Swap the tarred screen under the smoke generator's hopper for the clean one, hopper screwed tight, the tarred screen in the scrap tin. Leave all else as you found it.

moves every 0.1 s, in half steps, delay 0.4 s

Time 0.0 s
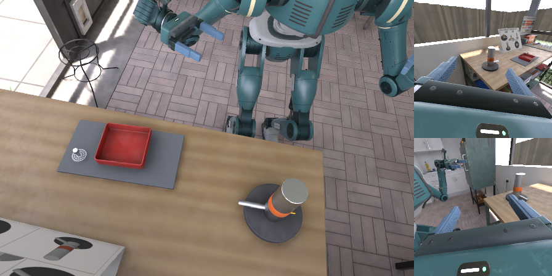C560 R511627395585507447448488415110e490677468 L637611356430507429431521569110e684678418

hold
B501501505
B505503518
B509507536
B513510552
B516512562
B517513566
B516513565
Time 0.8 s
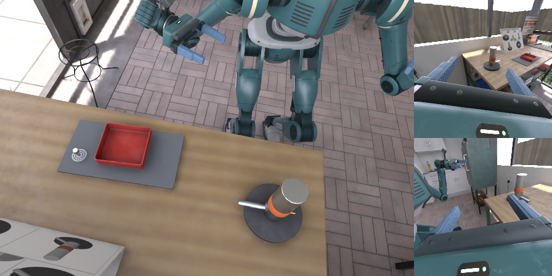C560 R514627391586507450451488414110e491677466 L641611356433507426429521567110e685678419

B515512559
B512509547
B508506531
hold
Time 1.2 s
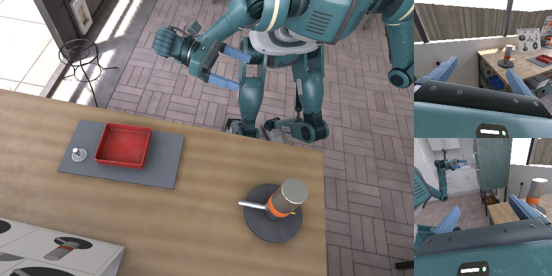C560 R534627371594507467468488406110e497677442 L666611360447507415418521553110e697678429

hold
hold
hold
hold
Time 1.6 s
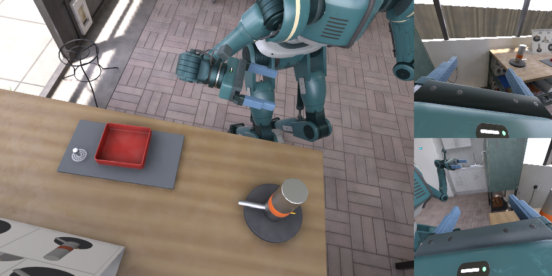C560 R550627360597507479480488403110e506677423 L682611365458507410412521543110e705678439

R503494480523510503500
R505488460548520508500
R506484446566530511500
R506482437577538510500
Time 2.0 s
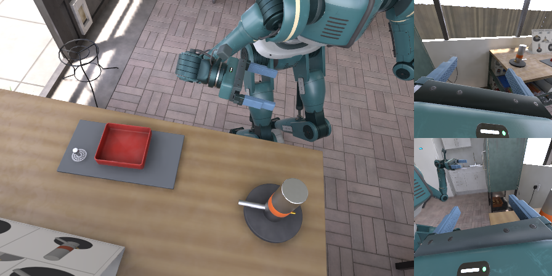C560 R550627360597507478479488403110e506677423 L681611365458507410412521543110e705678439

R507482432583546509500
R507484427587554508497
R506486425586560507500
R506486425584564506496
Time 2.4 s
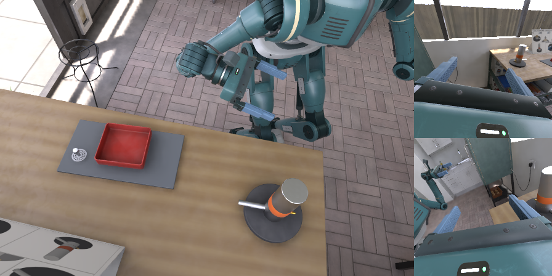C560 R551625351592523468464521409110e496668421 L681611365458507410412521543110e705678439

R505490428579568506500
R504494429576572505497
R504498429572576505500
R503498432568580507497
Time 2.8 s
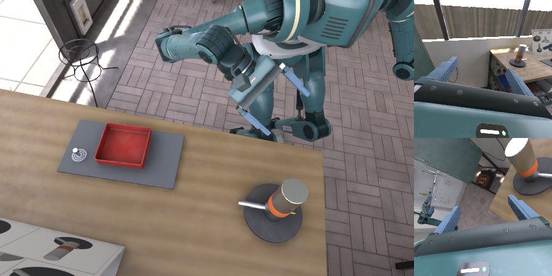C560 R552622336575552459434563458105e482643411 L682611365458507410412521543110e705678439

R504502434565584509500
R502506435559586511495e567394423
R502512435555588513500e581408424
R504514438550588515494e595420424
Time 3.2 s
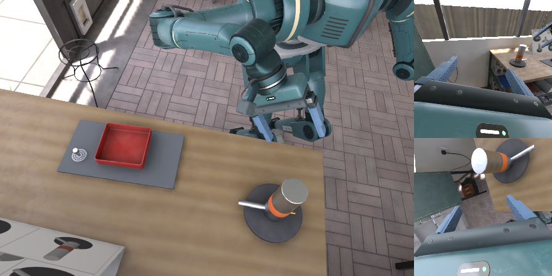C560 R554621321550578462429562533099e482615395 L681611365458507410412521543110e705678439

R504516442545586518500e602436429
R504518450536578519500e602456433
R503516460525558516500
R501512474516538512500
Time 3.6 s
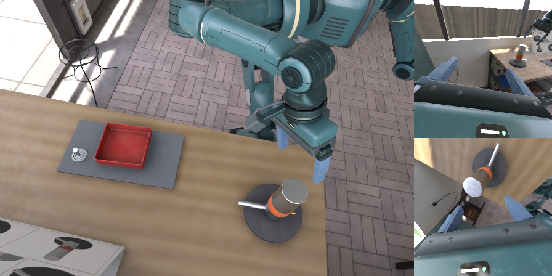C560 R554622307523595478466529589090e496592379 L681611365458507410412521543110e705678439

R501506486508524507500
R500504491505514504497
R500502496
R501502497501502502500
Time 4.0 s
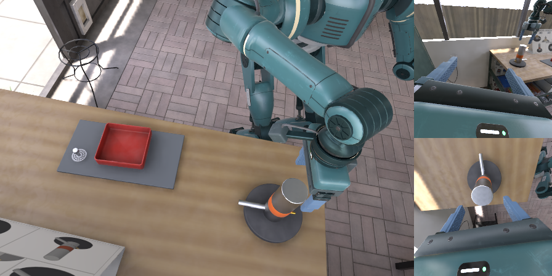C560 R555626297503600496512503599088e516582365 L682611365458507410412521543110e705678439

hold
hold
hold
hold
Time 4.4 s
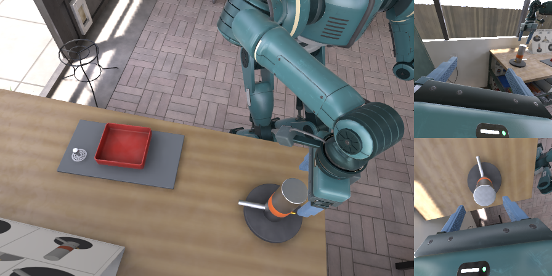C560 R556627295500600500521500598085e522581362 L682611365458507410412521543110e705678439

R495516507
R491536512500500500497
R490556510
R497564506500500500492
R499560503e483526498
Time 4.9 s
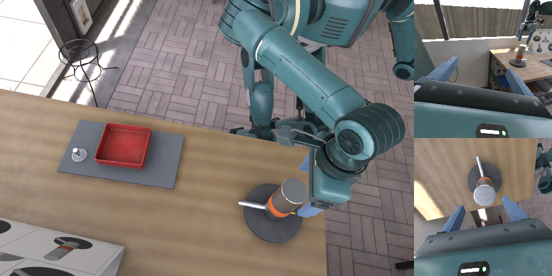C560 R556627295500600500521500598085e522581362 L682611365458507410412521543110e705678439

R498546501
R500526500
hold
hold
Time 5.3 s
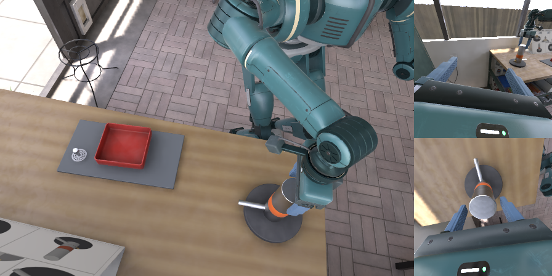C560 R554639297499600500521500598075e518584363 L682611365458507410412521543110e705678439

R500500500500500500460
R500500500500500500460
R500500500500500500460
R500498500500500500460
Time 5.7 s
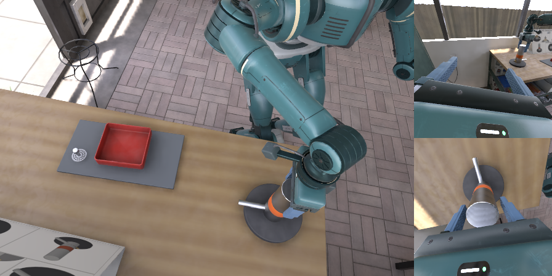C560 R554643297500600500521500598075e516587362 L682611365458507410412521543110e705678439

R500498500500500500490
R500500500499500498490
R500500500497500499490
hold
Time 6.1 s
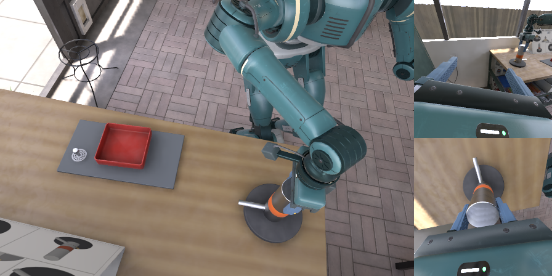C560 R554643297500600500522500598056e516587362 L682611365458507410412521543110e705678439

R500500500498500501500
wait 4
R498500501498484501500
R500500500498464501500
R500500500498430501500
R500500500498400501500
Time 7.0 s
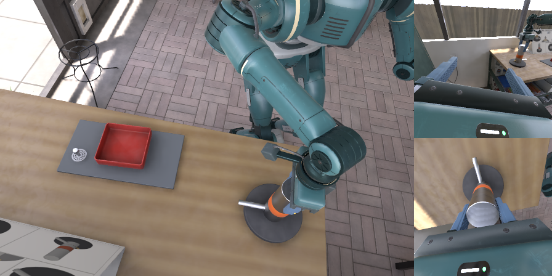C560 R554643297500600501521499598056e517587362 L682611365458507410412521543110e705678439

R500500500498386501500
R499500498499384503500
R499500498499384503500
R499500498498384501500
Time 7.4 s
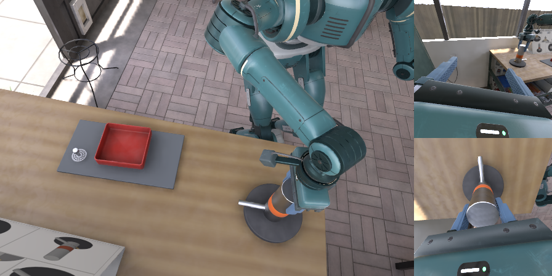C560 R554643297500600501495499600056e516587362 L682611365458507410412521543110e705678439

R499500498501384502500e501496502
R499500498501384502500
R499500498501384502500
R499500498499384503500e503496501
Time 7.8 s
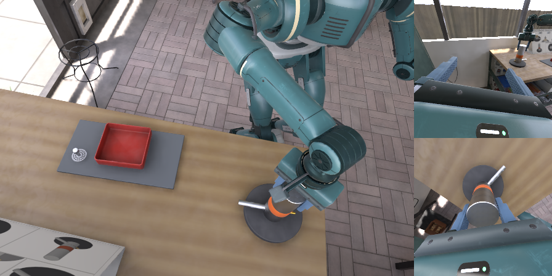C560 R554643297500600500422500563056e516588362 L682611365458507410412521543110e705678439

R499500498499384503500
R502500499499384503500
R502500499499384503500
R502500499499384503500
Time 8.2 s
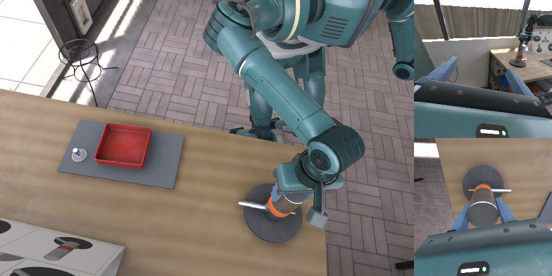C560 R554643298501600500401501483056e516588362 L682611365458507410412521543110e705678439

R502500499497384504500
R502500499497384504500
R502500499499384503500e503494501
R502500499499382503500
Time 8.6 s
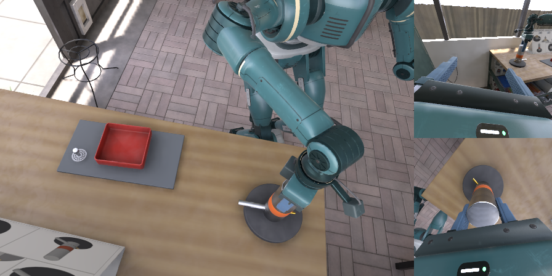C560 R554643297501600501448501415056e516588362 L681611365458507410412521543110e705678439

R502500499498382501500
R503500501498384501500
R501500502498384501500e501492502
R501500502499384503500
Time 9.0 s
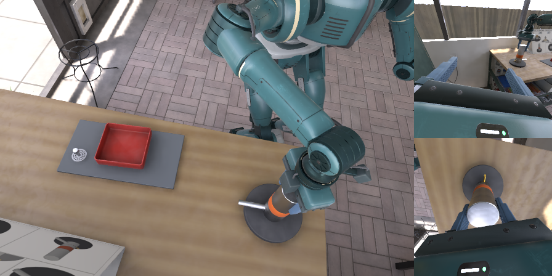C560 R554643297501600501529501404056e516588362 L681611365458507410412521543110e705678439

R501500502499384503500
R501500502499392503500
R501500502499432503500
R501500502499474503500
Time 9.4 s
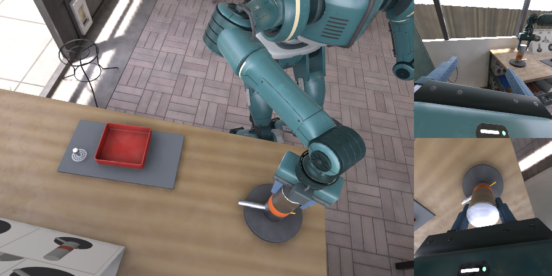C560 R554643297501600500591500460056e516588362 L681611365458507410412521543110e705678440

hold
hold
R501500502499500503516
hold
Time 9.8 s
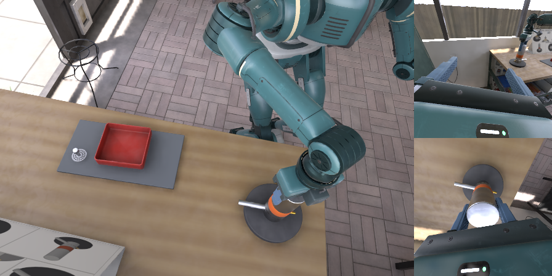C560 R554643297501600500596499529056e516588362 L681611365458507410412521543110e705678439

hold
hold
R497500499500510500500
R499500498500550500500
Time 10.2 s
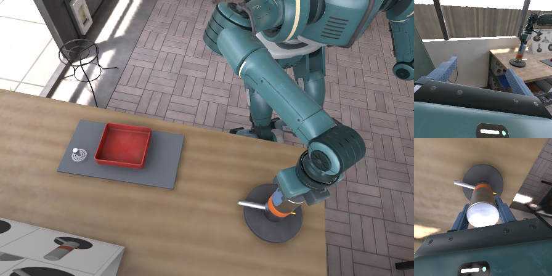C560 R554643297501600500595499532057e516588362 L681611365458507410412521543110e705678439

R500500500499594498500e501496502
R500500500499618498500
R498500501499622498500
R500498500499622498500e504490503
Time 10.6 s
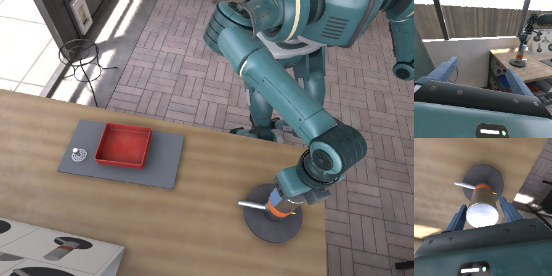C560 R554643297500600500596500529072e516588362 L682611365458507410412521543110e705678440

R500500500499622498500
R500500500500622500500
R500500500499622498500
R500498500499622498500e504490503
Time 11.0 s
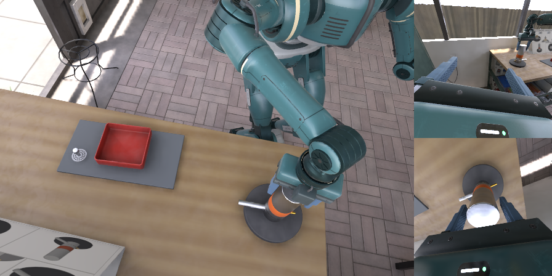C560 R554643297500600500589500454072e517586363 L681611365458507410412521543110e705678439

R500500500499622498500
R500500500499622498500
R500500500499622498500
R500500500499622498500
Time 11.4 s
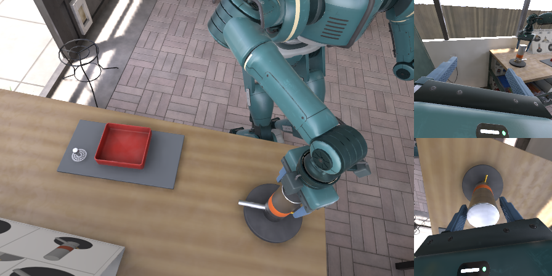C560 R554643297500600500519500402072e518583363 L682611365458507410412521543110e705678439

R499500498500622500500e511486503
R500500500500622500500
R500500500499622498500
R500498500499622498500e504494503
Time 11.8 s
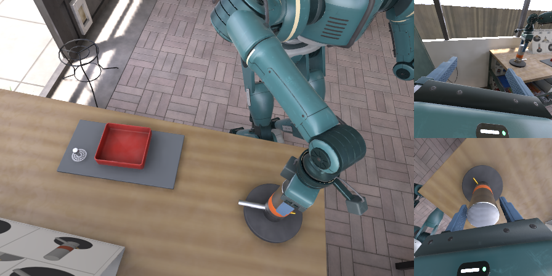C560 R554643297500600500435500424072e520580364 L682611365458507410412521543110e705678439

R498498501499622498500e500500500
R498502501500622500500e497504499
R500500500500616500500
R500500500499590498500
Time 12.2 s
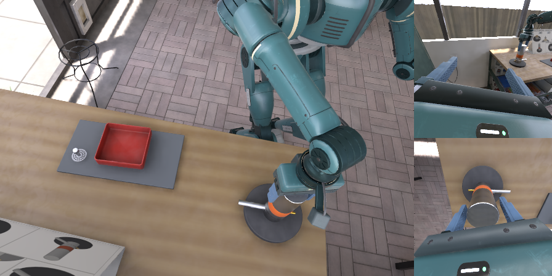C560 R554643297500600500400500503072e522577365 L682611365458507410412521543110e705678439

R500500500499558498460e498500501
R500500500500528500460
R499500498500508500460
R502500499500500500460
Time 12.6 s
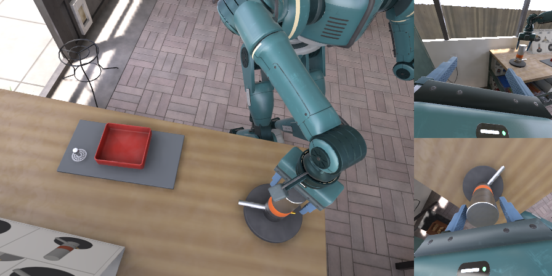C560 R554643297500600500439500579072e523577365 L682611365458507410412521543110e705678439

R500500500500500500490
R500500500500500500490
R500500500500492500490
R503500501500452500500
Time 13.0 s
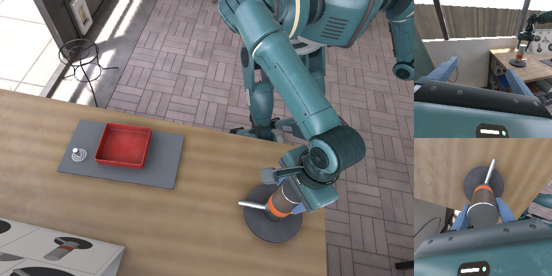C560 R554643297500600500462500593056e523577365 L682611365458507410412521543110e705678439

R503500501500410500500e485516497
R501500502500390500500
R501500502501386502500
R501500502501384502500
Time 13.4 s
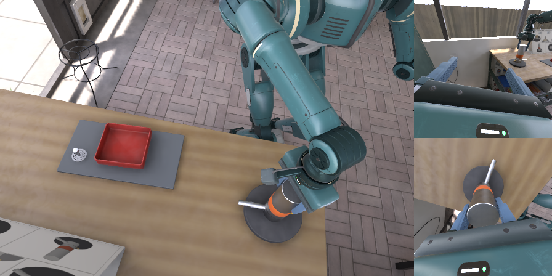C560 R554643297500600501460500592056e523577365 L682611365458507410412521543110e705678439

R501500502501384502500e489518497
R499500503501384502500
R499500503499384503500
R498500501499384503500
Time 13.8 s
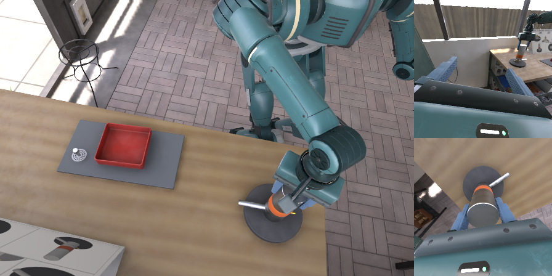C560 R554643297500600500410500543056e520580364 L682611365458507410412521543110e705678440

R498500501500384504500e494516497
R498500501500384504500
R498500501499386503500
R498500501499386503500
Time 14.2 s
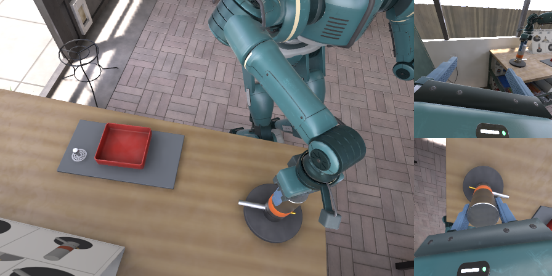C560 R554643297501600500408501461056e518583363 L682611365458507410412521543110e705678439

R497500499497384504500
R497500499497384504500e492514498
R497502499499386503500
R497500499498386501500e498498501
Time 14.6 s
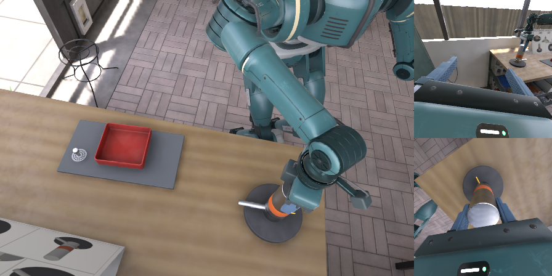C560 R554643297501600501469501405056e517586363 L682611365458507410412521543110e705678439

R497500499498386501500
R498502497498386501500
R498502497498384501500
R498502497499384503500
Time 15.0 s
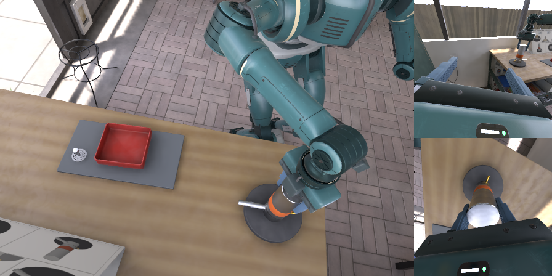C560 R554643298500600501550500414056e516588362 L682611365458507410412521543110e705678439

R498502497499394503500e496512497
R499502498499432503500
hold
hold
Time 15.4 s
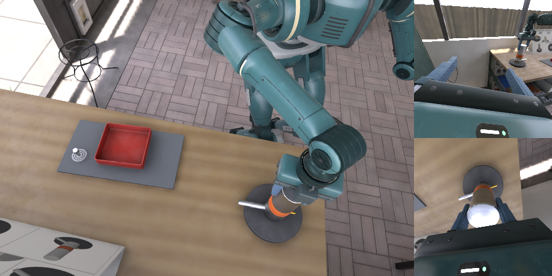C560 R554643298501600501598500480056e516588362 L682611365458507410412521543110e705678439

R501502497498500501500
hold
R501502497498500501518
hold
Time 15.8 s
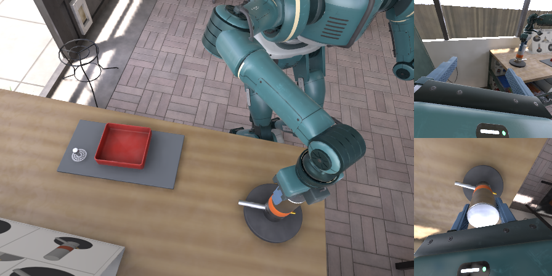C560 R554642298501600501595499531056e515590362 L682611365458507410412521543110e705678439

hold
hold
R500498500500508500500
R500498500500550500500
R500500500500596500500
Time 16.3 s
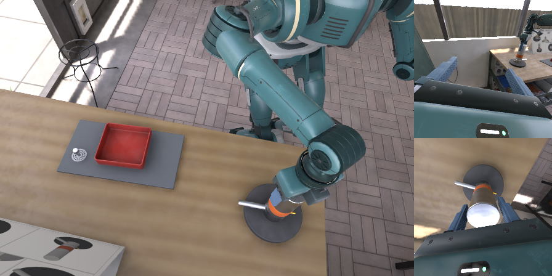C560 R554643297501600500595499531070e515590362 L682611365458507410412521543110e705678439

R500500500500618500500
R500500500499622498500e501494502
R500500500499622498500
R498500501499622498500
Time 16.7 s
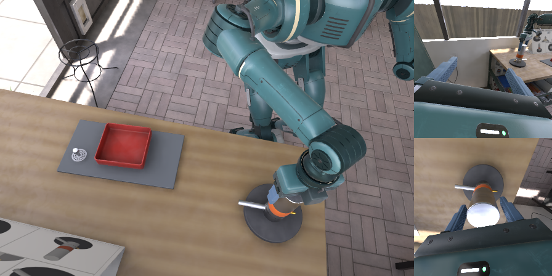C560 R554643297500600500600500507074e516589362 L682611365458507410412521543110e705678439

R500498500499622498500
R500500500499622498500e504490503
R500500500500622500500
R500500500500622500500
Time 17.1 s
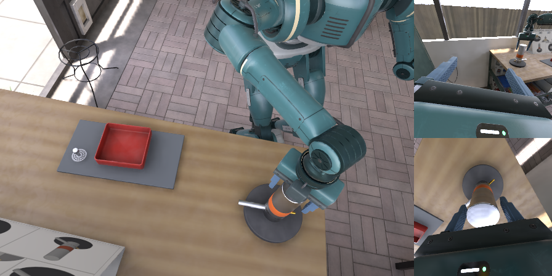C560 R554643297500600500568500427074e516587362 L681611365458507410412521543110e705678439

R500498500499622498500e505488504
R498500501499622498500
R500500500499622498500
R500500500498620501500
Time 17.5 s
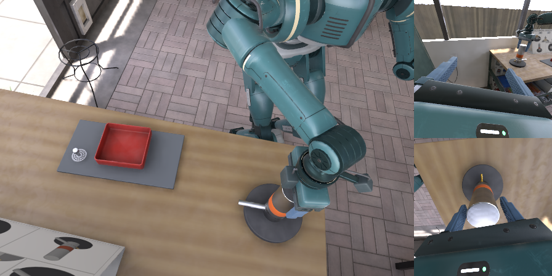C560 R554643297500600500486500401074e518584363 L681611365458507410412521543110e705678439

R500500500500622500500e509486504
R500500500499622498500
R500500500499622498500
R501498502499622498500e509486504
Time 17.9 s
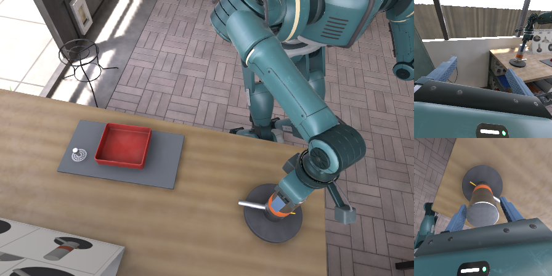C560 R554643297500600500414500450074e519581364 L682611365458507410412521543110e705678439

R500498500499622498500e501498502
R498502501500616500500
R498502501500590500500e497504499
R502498499500558500460
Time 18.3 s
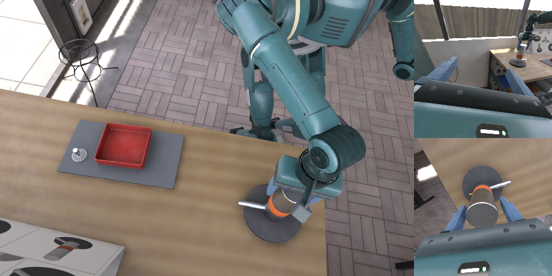C560 R554643297500600500407500536074e522577365 L682611365458507410412521543110e705678439

R500500500500528500460
R500500500500508500460
R500500500500500500460
R498500501500500500490
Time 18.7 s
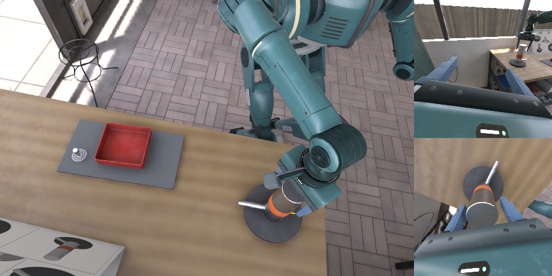C560 R554643298500600500455500589073e522577365 L682611365458507410412521543110e705678439

R498500501500500500490
R498500501500492500490
R498500501500452500500
R498500501500410500500e483518498
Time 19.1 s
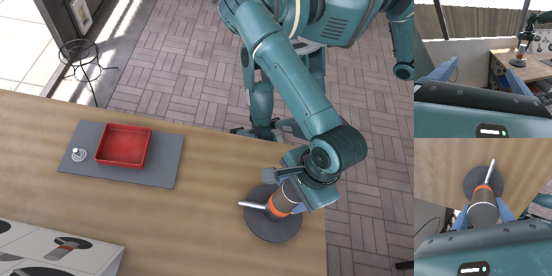C560 R554643297500600500462500593056e522577365 L682611365458507410412521543110e705678439

R499500503500388500500
R499500503501384502500
R499502503501384502500
R499502503501384502500e488518495
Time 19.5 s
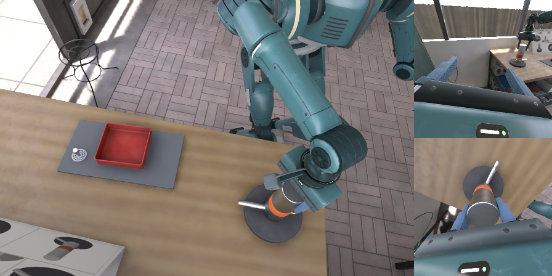C560 R554643297500600500442500582056e522577365 L682611365458507410412521543110e705678439

R499502503501382502500
R499502503501382502500
R497502502500384504500
R497502502500384504500e494514497
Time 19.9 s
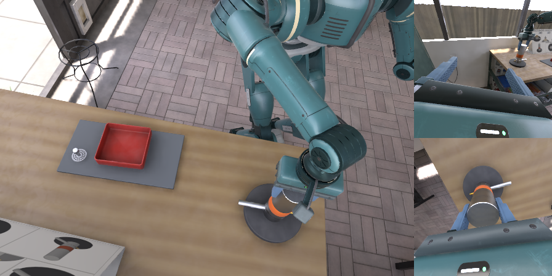C560 R554642297501600500401501513056e519581364 L682611365458507410412521543110e705678439

R497502502500384504500
R497502502500384504500
R498502501500382504500e495512498
R498502501497382504500
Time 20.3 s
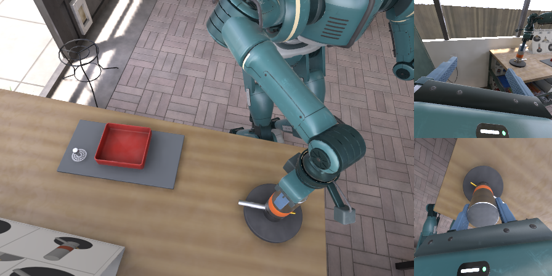C560 R554642297501600500425501434056e517584363 L682611365458507410412521543110e705678439

R498502501497382504500
R498502501497384504500
R498502501499384503500
R498502501498384501500
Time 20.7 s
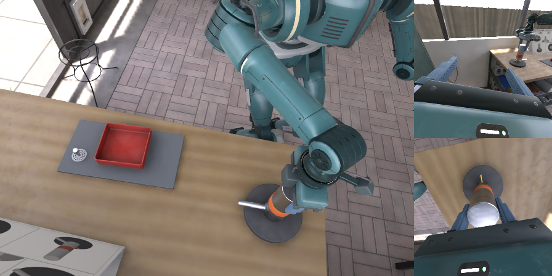C560 R554642297501600501500501400056e516587362 L682611365458507410412521543110e705678439

R498502501498384501500
R498502501499384503500e499496503
R498502501499382503500
R498502501501390502500
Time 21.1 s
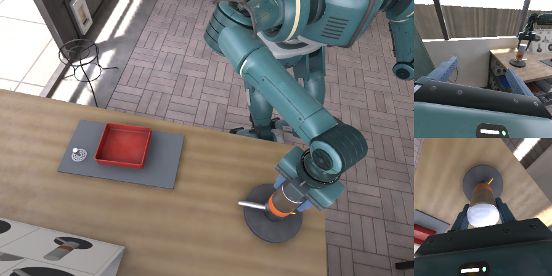C560 R554642297500600500574500433056e516588362 L682611365458507410412521543110e705678440

R498502501501430502500
hold
hold
hold
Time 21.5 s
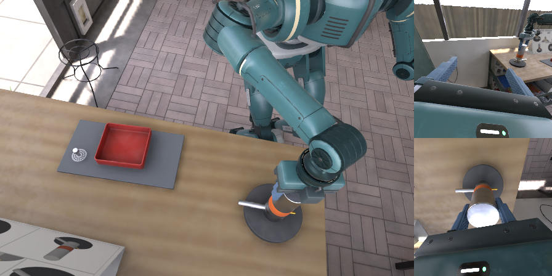C560 R554642297501600500599499511056e516588362 L682611365458507410412521543110e705678439

R498502501501500502515
hold
hold
hold
hold
